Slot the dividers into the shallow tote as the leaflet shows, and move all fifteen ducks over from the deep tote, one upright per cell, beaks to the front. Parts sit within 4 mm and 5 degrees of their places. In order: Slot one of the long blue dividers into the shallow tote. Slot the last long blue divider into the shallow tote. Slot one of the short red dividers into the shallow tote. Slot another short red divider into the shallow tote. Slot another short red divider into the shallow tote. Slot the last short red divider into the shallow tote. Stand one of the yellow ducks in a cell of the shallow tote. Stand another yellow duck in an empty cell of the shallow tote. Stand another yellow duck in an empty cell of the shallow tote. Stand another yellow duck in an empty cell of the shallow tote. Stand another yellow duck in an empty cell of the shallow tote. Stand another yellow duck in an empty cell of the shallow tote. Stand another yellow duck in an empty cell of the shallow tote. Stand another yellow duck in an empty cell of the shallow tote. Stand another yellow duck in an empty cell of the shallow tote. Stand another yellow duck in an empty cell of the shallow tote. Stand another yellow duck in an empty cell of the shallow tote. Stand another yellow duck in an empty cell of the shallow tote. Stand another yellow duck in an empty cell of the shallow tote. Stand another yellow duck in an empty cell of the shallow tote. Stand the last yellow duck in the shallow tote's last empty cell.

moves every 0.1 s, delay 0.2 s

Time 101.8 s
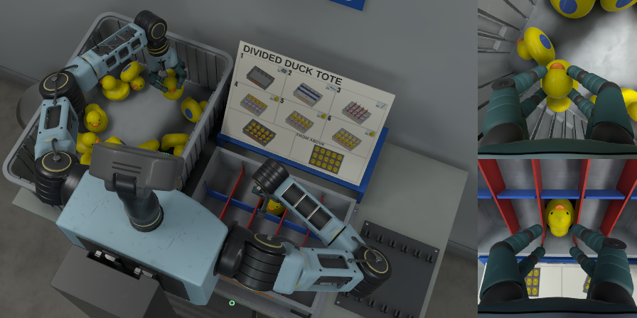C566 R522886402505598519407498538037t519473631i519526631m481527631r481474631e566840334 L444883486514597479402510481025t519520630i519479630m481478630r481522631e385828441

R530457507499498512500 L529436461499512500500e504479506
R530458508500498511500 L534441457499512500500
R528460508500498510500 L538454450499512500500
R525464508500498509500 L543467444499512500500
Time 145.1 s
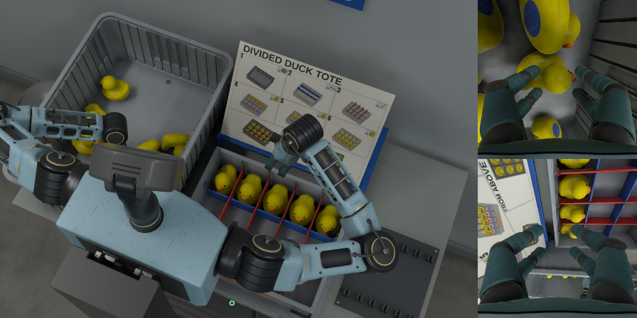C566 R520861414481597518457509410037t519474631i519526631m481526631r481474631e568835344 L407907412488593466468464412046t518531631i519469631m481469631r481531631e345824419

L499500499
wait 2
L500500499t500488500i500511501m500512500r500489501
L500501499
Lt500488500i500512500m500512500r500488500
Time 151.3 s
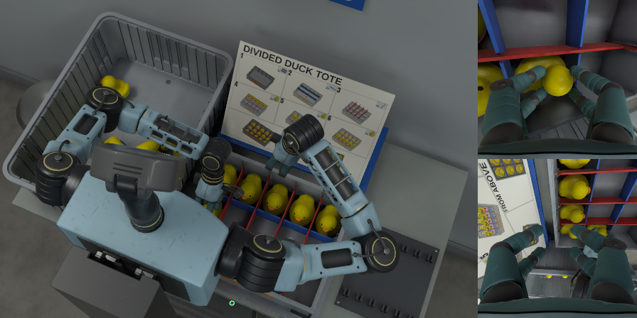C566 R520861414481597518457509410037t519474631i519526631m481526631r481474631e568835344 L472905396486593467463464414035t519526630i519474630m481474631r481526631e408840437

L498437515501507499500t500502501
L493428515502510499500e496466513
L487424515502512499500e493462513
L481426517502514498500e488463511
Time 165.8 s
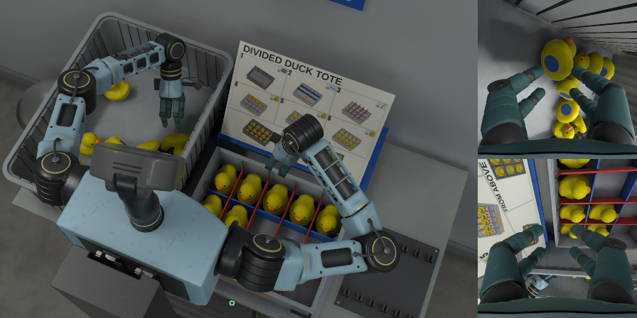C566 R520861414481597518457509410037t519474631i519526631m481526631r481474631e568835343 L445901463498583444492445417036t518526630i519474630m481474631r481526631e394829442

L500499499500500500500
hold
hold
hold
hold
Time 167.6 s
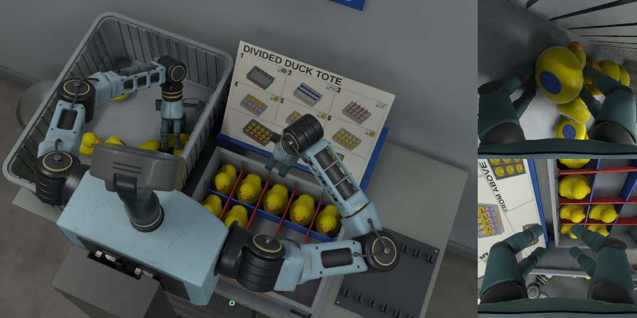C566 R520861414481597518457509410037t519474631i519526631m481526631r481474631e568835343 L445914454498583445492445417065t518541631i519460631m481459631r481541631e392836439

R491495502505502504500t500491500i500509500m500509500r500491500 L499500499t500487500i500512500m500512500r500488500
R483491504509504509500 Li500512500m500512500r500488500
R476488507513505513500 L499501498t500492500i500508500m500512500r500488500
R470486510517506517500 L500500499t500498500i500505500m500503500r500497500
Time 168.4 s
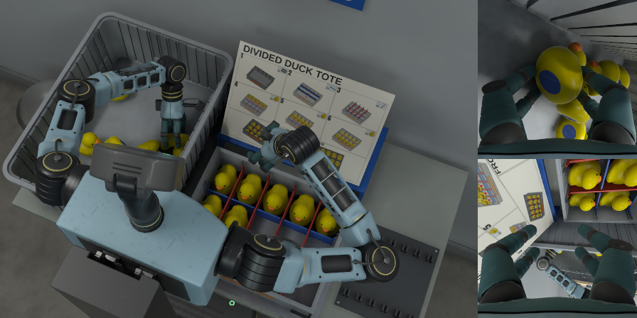C566 R507854421463581544445519419054t519465631i519535631m481535631r481465631e567838338 L445914454498583445492445417050t518532631i519465631m481469631r481532631e392836439

R464482525520506524500 L499448514499497500500r500483496e493476508
R463483522520506524500 L501433512495487497500e482474506
R463485518519505524500 L502424508489475493500e470476501
R463489512518504522500 L503419501482465489500m500515497e460482495
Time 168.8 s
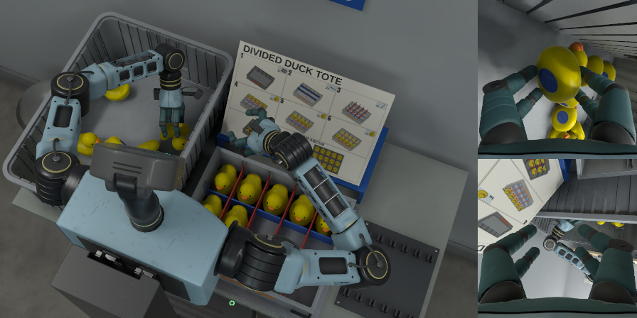C566 R493847432447553566433521429054t519465631i519535631m481535631r481465631e563846337 L445895459505582443499443418048t518531631i519467631m481471630r481530631e388829442

R466495506515504520500 L504418496477459488500e454486489
R472500500511503514500 L506420491472458487500e454491485
R480502496506502508500 L511425487468459487500e455495480
R488502496 L522442478466463487500e463502480
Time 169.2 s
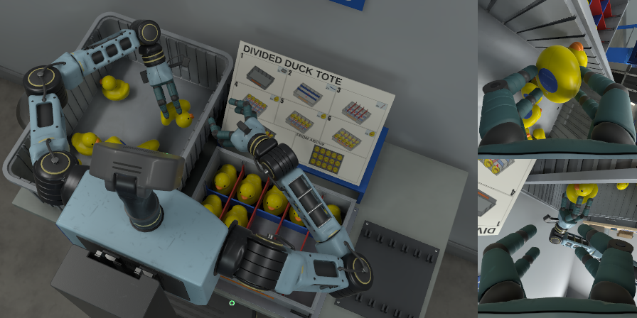C566 R483845435441531575427518435054t519465631i519535631m481535631r481465631e555857335 L447870458539566435521426437048t518531630i519467631m481471631r481530631e373823439

L531461470467468488500e470505481
L532479470473476490500e479509484
L525488477480483493500
L515495486488491495500
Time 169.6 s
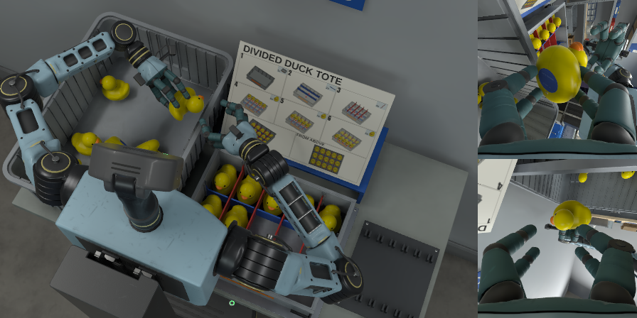C566 R480846435441528576426517435054t519465631i519535631m481535631r481465631e552859334 L457854449570536438528407478048t518531630i519467631m481471631r481530631e361823433

L507498493
hold
hold
hold
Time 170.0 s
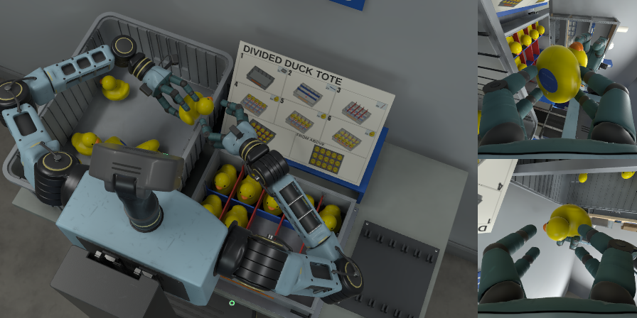C566 R480846435441528576426517435054t519465631i519535631m481535631r481465631e552859334 L461852446576526441526404490048t518531630i519467631m481471631r481530631e359825431

hold
hold
R501499498 L501499498
hold
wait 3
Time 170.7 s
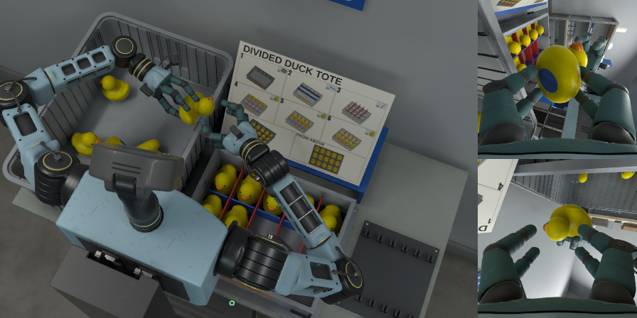C566 R480846434441528576426517435054t519465631i519535631m481535631r481465631e552859334 L461852445576526441526404491048t518531630i519467631m481471631r481530631e359825431

R491501506497502495500t500505500i500495500m500495500r500505500
R484501513495504490500
R482502517495504490500i500495500 L500500499
R485503515t500505500i500495500m500495500r500505500
R490504511i500495500m500496500r500505500
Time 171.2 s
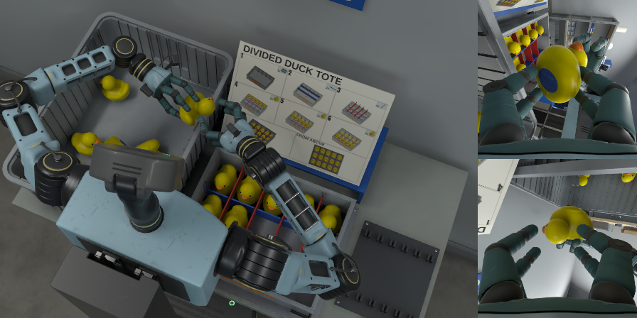C566 R476846438446536576425520437046t519469631i519531631m481531631r481469631e547862342 L461852445576526441526404490048t518531630i519467631m481471631r481530631e359825432

R494503506t500504500i500495500m500496500
R497502503t500504500i500495500m500496500r500505500
Rt500504500i500495500m500496500r500505500
Rt500504500i500495500m500496500
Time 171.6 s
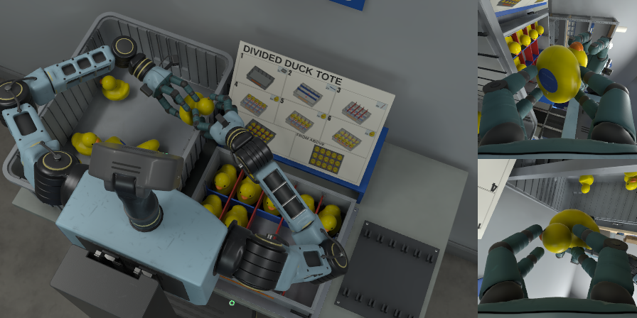C566 R474848442447538576425521437036t519474631i519526631m481527631r481473631e544863346 L461852445576526441526404490048t518531630i519467631m481471631r481530631e359825431

Rt500504500i500495500m500496500r500504500
Rt500499500i500498500m500496500r500504500
Ri500501500m500496500r500501500
Rm500496500r500499500
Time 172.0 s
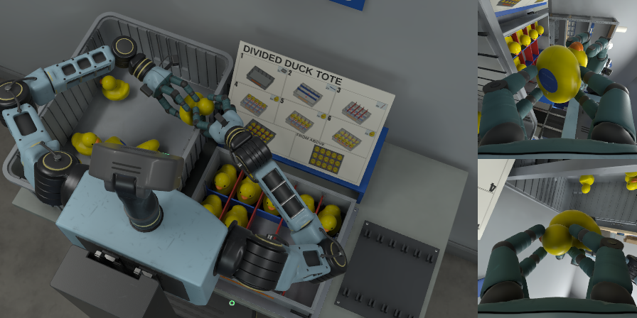C566 R473848442447538576425521437033t519475631i519524631m481521631r481476631e544863347 L461852445576526441526404491048t518530630i519466631m481471631r481530631e359825431

Rt500502500i500495499m500497499r500504499
Rt500507498i500489497m500492497r500511497
hold
Rt500507498i500489497m500490497r500512497
Rt500507498i500487496m500489496r500513496
Rt500508498i500486495m500488496
hold
Rr500513496
hold
B499500500
B491499500
B477496500
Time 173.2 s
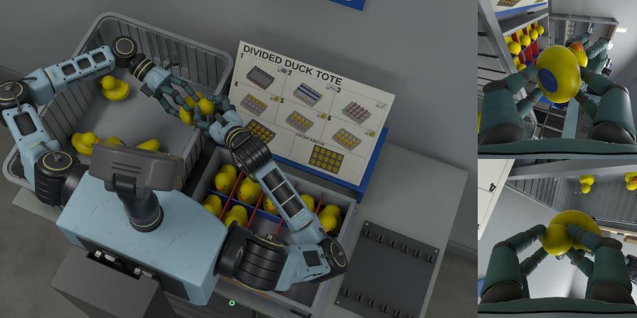C566 R473848442447538576425521437027t519478630i519521631m481520630r481479631e544863346 L461852445576526441526404491048t518530630i519467631m481471631r481530631e359825431

B462494500
B451492500
B447492500
B451493500
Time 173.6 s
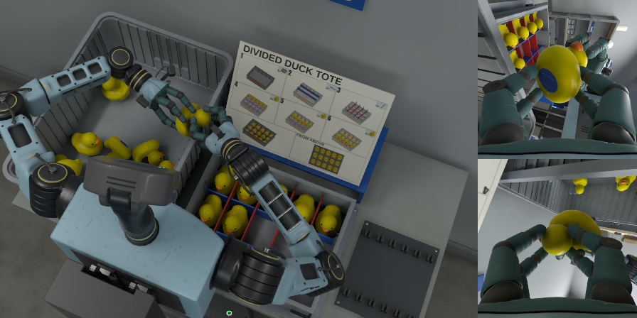C566 R469848424447537576425521437027t519478630i519521631m481520630r481479631e540863332 L456852427576526441526404490048t518530630i519467631m481471631r481530631e355825417

B461494500
B475496500
hold
hold
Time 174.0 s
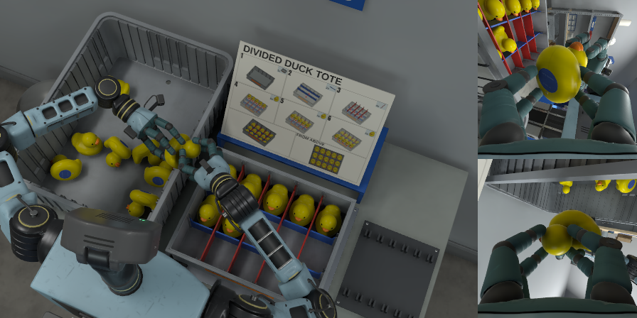C566 R465848410447537576425521438027t519478630i519521631m481520630r481479631e536863315 L453852413576526441526404490048t518530630i519467631m481471631r481530631e352825400

hold
hold
hold
hold
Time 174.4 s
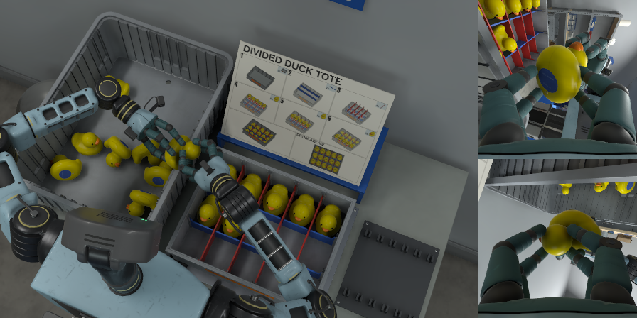C566 R466848411447538576425521437027t519478630i519521631m481520630r481479631e536863315 L453852415576526441526404491048t518530630i519467631m481471631r481530631e351825400

hold
R501500500
hold
hold
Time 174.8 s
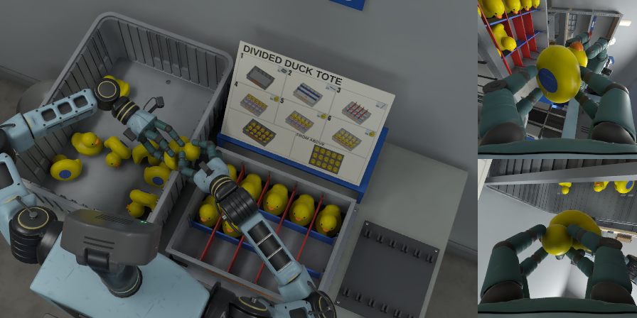C566 R466848411447538576425521437027t519478630i519521631m481520630r481479631e536863315 L453852414576526441526404491048t518531630i519467631m481471631r481530631e351825400

hold
Lt500493499i500515497m500510498r500489498
Lt500498500i500503500m500502500r500497500
Lt500502500i500498500m500498500r500502500
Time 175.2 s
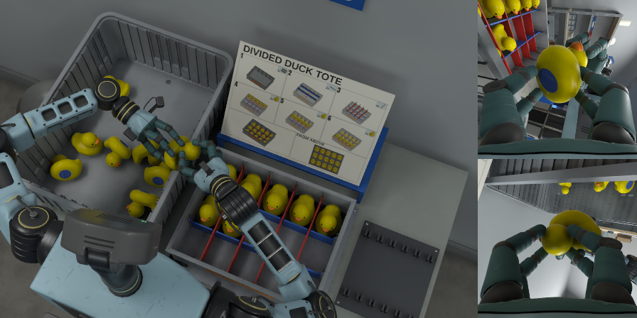C566 R466848410447538576425521437027t519478630i519521631m481520630r481479631e536863315 L453852414576526441526404491048t518531631i519466631m481470631r481531631e351825400

R501500498 Lt500504500i500496500m500496500r500504500
R506500495501499498500 L496498502t500507500i500494500m500492500r500507500
R513502490502496494500 L490496506501500500500t500510500i500491500m500489500r500509500
R525505484504490483500 L480493512504500501500t500507500i500496500m500492500r500507500
R535507478506482471500r500514496 L471493517508501503500t500503500
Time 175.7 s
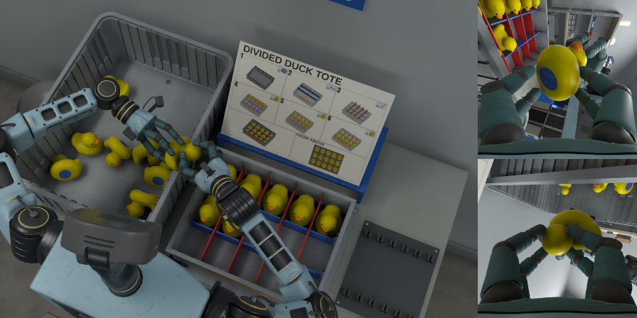C566 R467848409447538576426524436027t519478630i519521631m481520630r481479631e538862314 L451852415576526441526404490061t518538631i519460631m481464631r481537631e351825400

R542511476509474461500t499508498i500485495m500487496r500516494 L462497518514503506500
R545513475510467457500t499510497i500483494m500485495r500518493 L455504516520504508500
R546514476510463457500t499511497i500481493m500483494r500520492 L452513511524505509500
R545514476510460460500 L451519507525506510500
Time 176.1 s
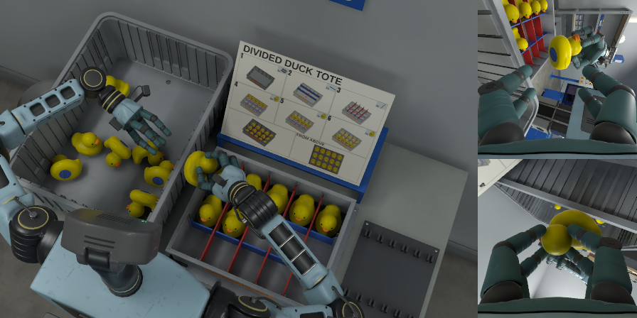C566 R480853401447555565461553424027t519478630i519521631m481520630r481479631e553848308 L440851421573538444530408476066t518541631i519459631m481459631r481541631e346821397

R544514476509458463500r500519493 L451524503524508511500
R544515477508457466500 L452526502523508511500
R544515477507455468500 L452527501523509512500
R544515478507452470500 L452527501523510512500
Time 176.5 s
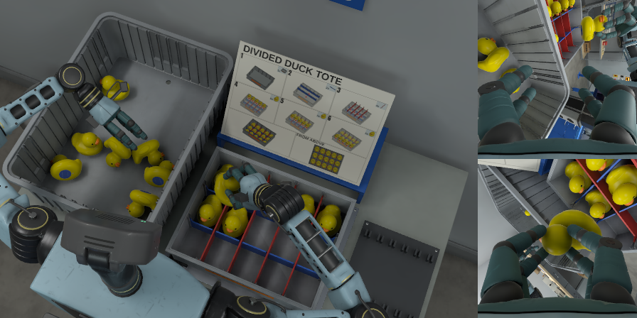C566 R495858392450573546526564427026t519478630i519521631m481519630r481480630e561835303 L423859425564561454536422448066t518541631i519459631m481459631r481541631e339817391

R544515477506449472500 L452527502522511513500
R545516477505447475500 L452527502521511513500
R546517476503445478500 L453527501521512514500
R546517476502443481500 L453527501520512514500
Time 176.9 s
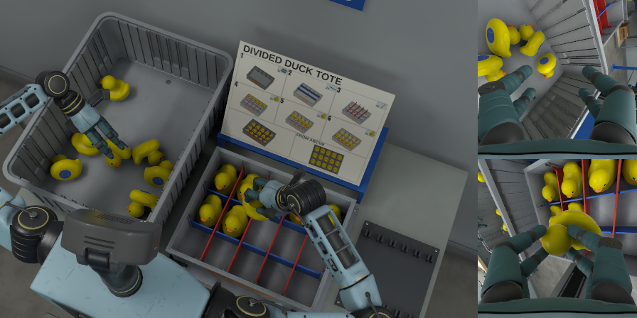C566 R510864384457587524580549464026t519478630i519521631m481519630r481480630e563829301 L406869426550580466537445425066t518541631i519459631m481459631r481541631e333813384

R546517476500442485500 L453526501520512515500
R546517476499441488500 L453527501519513515500
R546518476497440491500 L454528501518514516500
R545518476495440494500 L457530501517514516500
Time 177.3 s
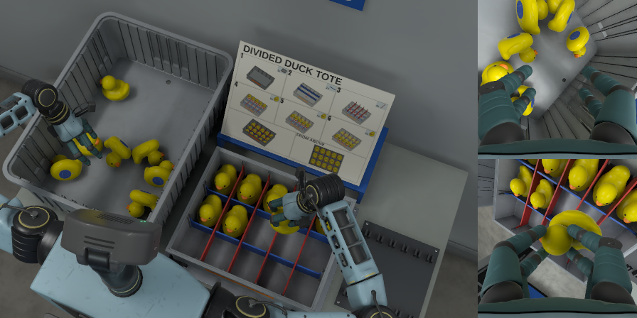C566 R526870375467595499591532526026t519478630i519521631m481519630r481480630e563828302 L389879428533593482532471410066t518541631i519459631m481459631r481541631e328810377

R541519478494444497500 L466533501515513516500
R535519481493449500500 L476535500513511514500
R526518485493461501500e499500509 L487530499509507510500
R517515490494473501500e500497508 L494523499
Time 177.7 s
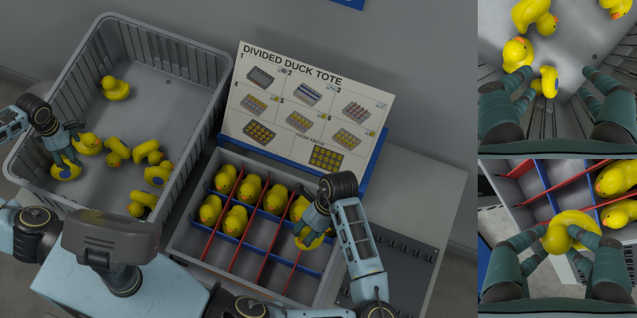C566 R542878365481595474552533579026t519478630i519521631m481519630r481480630e563829304 L375892430512599498519495402066t518541631i519459631m481459631r481541631e327808374

R510509495497485500500 L498513499502501502500
hold
Rt500508498i500483494m500486496r500516495
Rt500506499i500486496m500489497r500513496 L501500498
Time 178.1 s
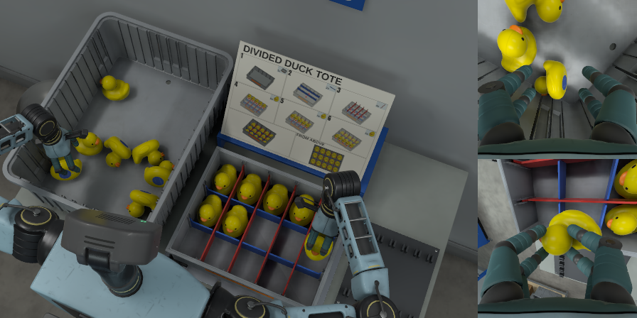C566 R545881364486593467536536586026t519478630i519521631m481519630r481480630e563828306 L374897430509600500517499401066t518541631i519459631m481459631r481541631e327809375

hold
Rt500507498
R500504499 Lt500494500i500505500m500505500r500495500
R500511499
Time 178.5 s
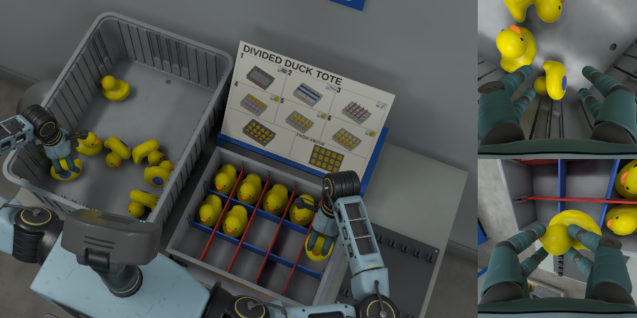C566 R545881364486593467536536586027t519478630i519521631m481520630r481479631e563828306 L374897430509600500517499401066t518541631i519459631m481459631r481541631e327809375

R499522498 L500500499i500505500m500505500r500495500
R500532499 L500501500t500499500i500502500m500502500r500498500
R500539499i500485495m500488496r500514495 L500505500t500495500i500508500m500508500r500492500
R500540499t499509497i500483493m500486495r500516494 L501510500500500501500t500499500i500501500m500501500r500499500
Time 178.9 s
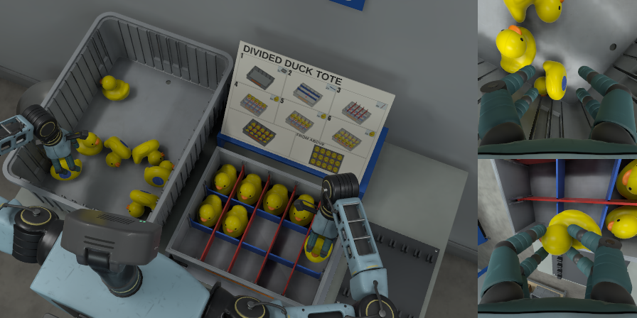C566 R545888364486593467536536586027t519478630i519521631m481520631r481479631e563830306 L374897430509600500517499402056t518535631i519463631m481464631r481536631e327809375

R500537499t499510497i500481492m500484494r500518493 L502519500t500495499i500507499m500507499r500493499
R500532499i500480492m500483494r500519493 L504529500499500502500t500501500i500499500m500499500r500501500
R499526499t500510497 L504532500
R500520499 L503528500
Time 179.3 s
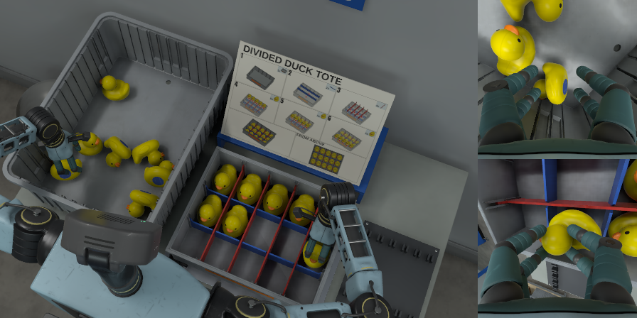C566 R545901364486593466536537586026t519478630i519520631m481519630r481480630e561834307 L375903430508600500517498402047t518532630i519468631m481468631r481531631e328812377

R500515499 L502520499r500502500
R500510499t499508498i500484494m500486495r500516494 L501513499
R500506499t499506499i500486496m500489497r500513496 L501508499t500501500m500499500
hold
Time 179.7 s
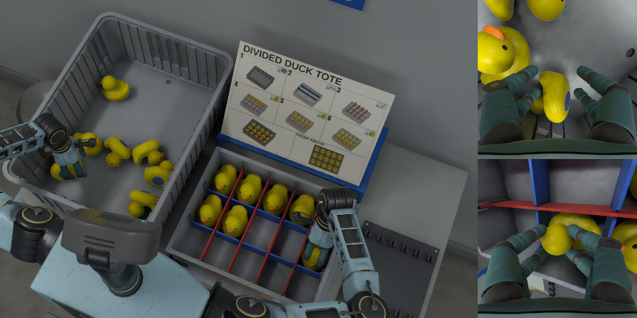C566 R545907364486593467536536586026t519478630i519520631m481519630r481479630e560836308 L376912430507600499517498402051t518534631i519466631m481466631r481534631e331816381

Rt500508498i500486495m500488496r500514495
Rt500509497i500484494m500486495r500517494
Rt500511496i500482493m500485494r500519493
Ri500481493m500484494r500520493
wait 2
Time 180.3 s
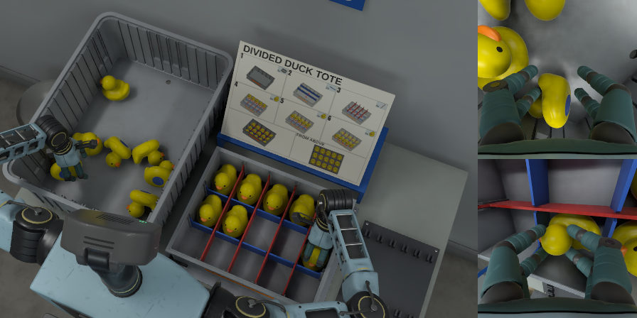C566 R545907364486593467536536586026t519478630i519520631m481519630r481479631e560836308 L376913430507600499517498402052t518534631i519466631m481466631r481534631e331816381

hold
L500499500
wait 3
R500502499t500505499i500490497m500492498r500510497 L500500499t500488500i500512500m500512500r500488500
Rt500501500i500501500m500501500r500501500
Rt500498500i500502500m500502500r500498500 L500501499t500488500i500512500m500512500r500488500
R500500499t500496500i500504500m500504500r500496500 Lt500496500i500505500m500505500r500495500
R501494501500501500500t500492500i500510500m500511500r500491500 Lt500499499i500504498m500506498r500494498
R501484504500502500500t499490500i500512500m500513500r500490500 L500498499t500496498i500509496m500513496r500487496
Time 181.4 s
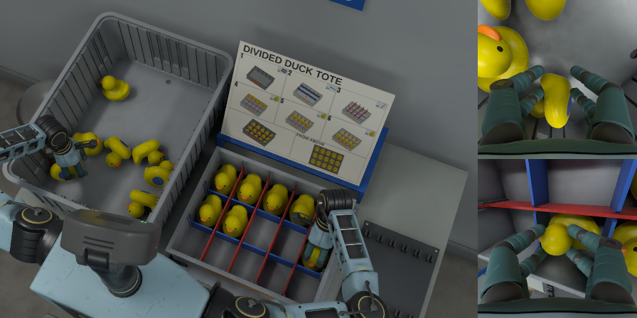C566 R545908364486593467536536586031t519475630i519522631m481521630r481476631e560836308 L376913430507600499517498402028t518522631i519478631m481473632r481527632e331817381

R500468511501507503500t499494501i500508500m500509500r500493500 L499491499t500491496i500516493m500520493r500480493
R495456517502514506500t500498501i500503500r500497500 L499480500500501499500t500492497i500514495
R481452523502522511500 L499462500499508498500i500509497
R465453527502528515500t500501500 L502448498498517496500t500499500i500503499
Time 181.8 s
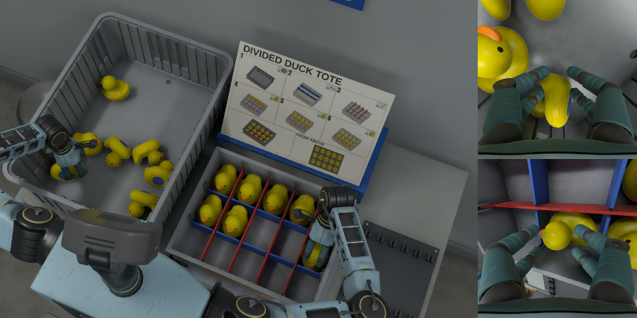C566 R545901366483593468540536584048t518467631i519532631m481531630r481468631e561834309 L376912430507600499517498401013t518516628i519488627m481475631r481526631e330815380

R452457529500531518500m500500501 L514443495497534491500
R446459530499532519500 L529445491497549486500
R443461530497532520500 L547452486498558482500
R442462530495531521500 L561459482499561479500i500499501
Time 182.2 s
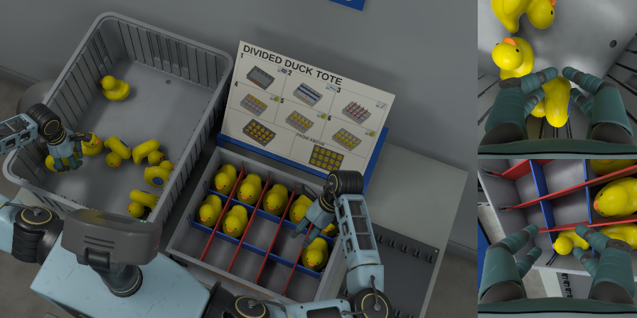C566 R531883378456588482561544566047t519468631i519531631m481532631r481468631e560834311 L380892429515599493483496402005t518514628i519493625m481475631r481526631e328810377

R442463530494530522500 L568464480502560476500
R442463529493529523500 L571466479504560474500e515512526
R442463529491528524500 L572466479507558471500e519509529
R441463529490527525500 L572466479509557469500e522511530
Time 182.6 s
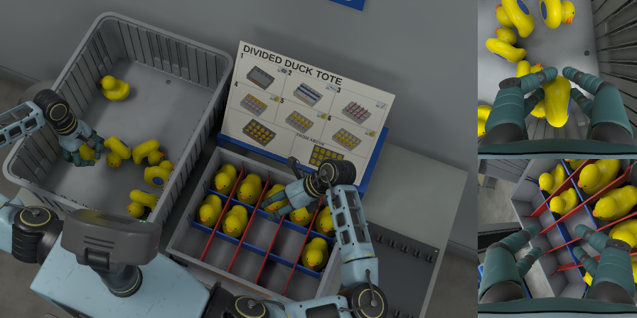C566 R513872388435576495567560543047t518468631i519531631m481532631r481468631e558837315 L399881423528594479428506431005t518514628i519492626m481475631r481526631e331813382

R441463529489525526500 L572467479511555467500e524512530
R441465529489524526500 L571468479513553465500i500501499
R443472526489521526500 L567469480514548465500
R446480522490518524500 L560472482514541467500
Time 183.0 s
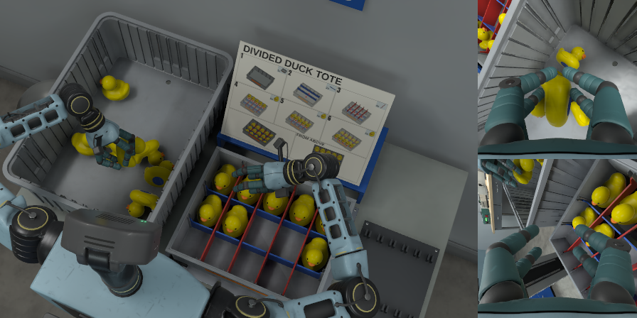C566 R490858401416552513553584512047t518468631i519531631m481532631r481468631e554841320 L426868414543582462411546499006t518514628i519492626m481475631r481526631e340817392

R456489516492513518500 L547478485511531473500
R467496510495508511500 L533484489508522480500
R481499505 L519491493505512488500
hold
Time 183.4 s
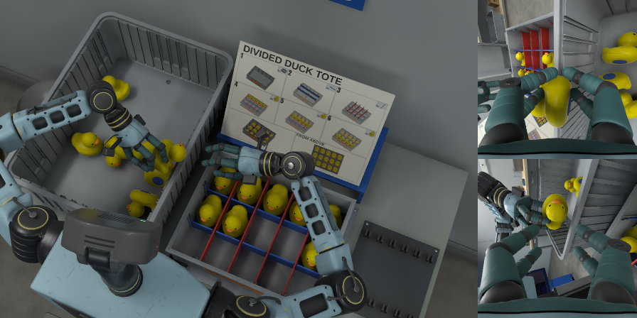C566 R476852409409535523535594496047t518468631i519531631m481532631r481468631e549847324 L443860409550573453436568536005t518514628i519493625m481475631r481526631e348821399

L503498498
hold
hold
hold
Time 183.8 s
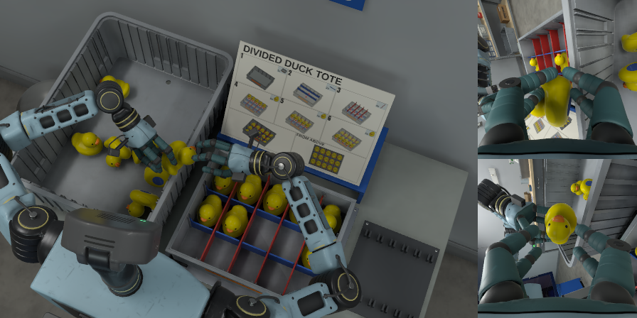C566 R472852410409532525532595495047t518468631i519531631m481532631r481468631e548848325 L446858407552570452444571543005t518514628i519493625m481475631r481526631e349822399

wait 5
R490502500497505497500
R481505501495509495500
R477506502496508495500
R480506503498505498500
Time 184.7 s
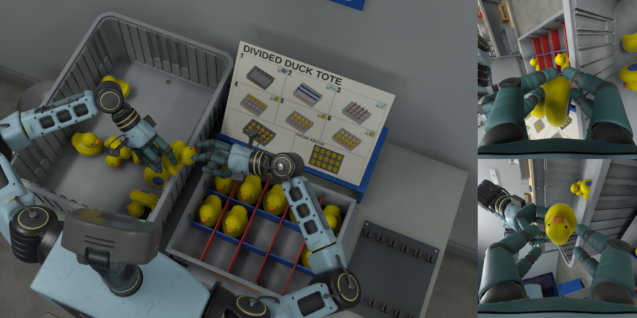C566 R471853410410534527534594492047t518468631i519531631m481532631r481468631e548847325 L446858408552570452444571543005t518514628i519493625m481475631r481526631e349822399

R485505502
R490504502
hold
hold
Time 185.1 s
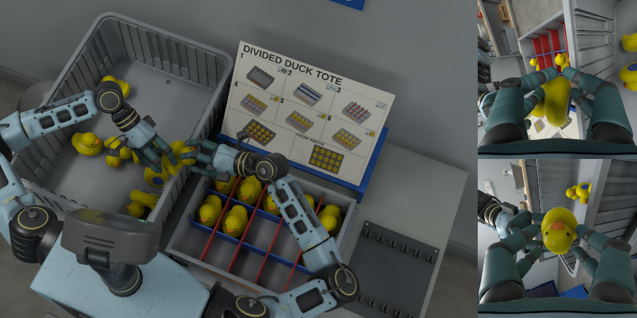C566 R464855412413538531535593487047t518468631i519531631m481532631r481468631e546848328 L446858408552570452444571543005t518514628i519493625m481475631r481526631e349822399

hold
hold
Rt500509500i500491500m500490499r500509500
R499500499t500512500i500488500m500488499r500512500
Rt500512500i500488500m500488500r500512500
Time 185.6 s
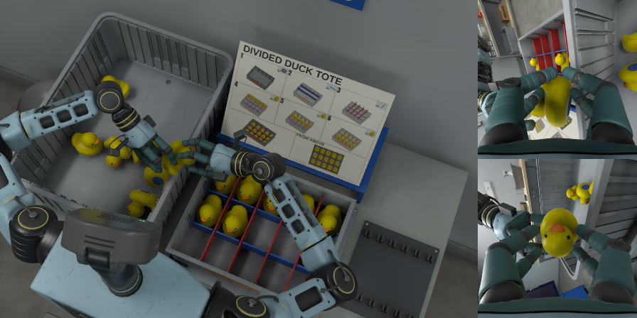C566 R463856412413538531535593487045t518470631i519530631m481531631r481469631e546848328 L446858408552570452444571543005t518514628i519493625m481475631r481526631e349822399

Rt500501500i500498500m500498500r500502500
Rt500504498i500493498m500493498r500506498
Rt500508497i500487496m500487496r500511496
Ri500487496m500487496r500512496
hold
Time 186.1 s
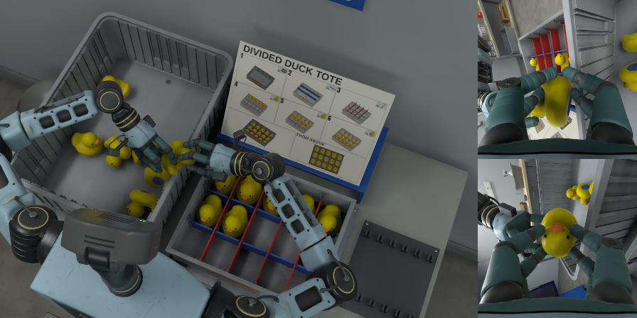C566 R463856412413538531535593487028t519478630i519522631m481521631r481479630e546848328 L446858408552570452444571543005t518514628i519493625m481475631r481526631e349822399

Li500499501r500481494
L500499499t500505502i500493503m500512497r500487497
Lt500514503i500482505m500500499r500499499
Lt500519503i500475505m500492500r500507500
R501500498 Lt500516502i500478503m500490500r500509500
R506502494497501499500 L497496501m500490500r500509500
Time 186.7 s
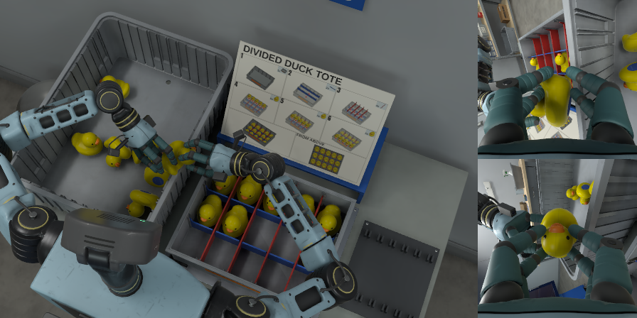C566 R463856412413538531535593487028t519478630i519522631m481521631r481479630e546848328 L446858408552570452444571543030t518526630i519480630m481473630r481528631e349822399

R513505489493504499500 L494491504m500495500r500505500
R520508483482510498500 L488484509503502500500r500501500
R527510479472517496500t500508498i500487496m500488496 L483480513506505499500m500501501
R531511477463523495500t500509497i500485495m500486495r500513496 L478488512514511497500
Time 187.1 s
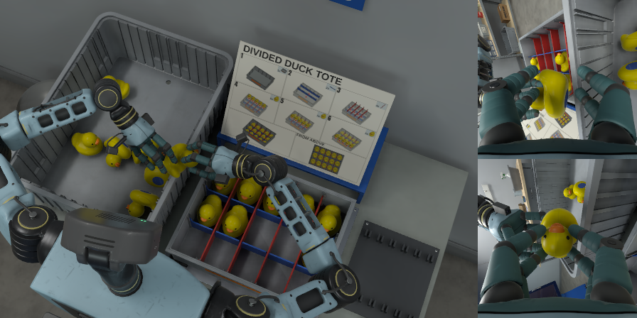C566 R468858408415543532535590473028t519478630i519522631m481521631r481479630e549847325 L443855410552571452445570545052t518534631i519466631m481465630r481535631e348821399

R534511477459528495500t500511497i500483494m500484494r500515495 L476502508522516495500
R535511477457533495500m500484494r500516495 L478521501525519495500
R536511477457537495500i500483494m500484494 L481535495525520495500
R537512476459541494500 L483543491524520497500
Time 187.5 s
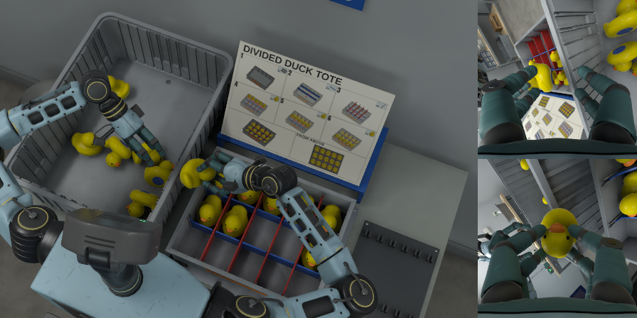C566 R479862400429562533519563425027t519479630i519522630m481521630r481479630e557838317 L436857413549578461460560569053t518535631i519466631m481466631r481534631e344819396

R538512476461544494500 L484546490523520498500
R539512476464547494500 L484547489522520499500e488498487
R540513475466550494500 L485547490522520499500
R540513475469553494500 L486547490522521500500
